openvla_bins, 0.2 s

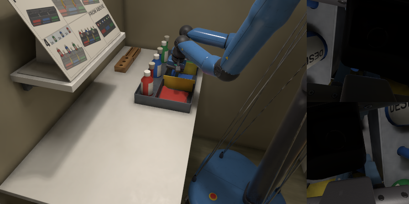R 127 -191 1318, -22 81 54, -95 -30 7, 28. L 105 -136 1249, -16 67 73, 95 30 -7, 28. Base. Camera 704, 3 -79 -62

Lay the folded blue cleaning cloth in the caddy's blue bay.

127 125 126 130 126 130 75 127 126 126 129 126 130 75 128 128 128
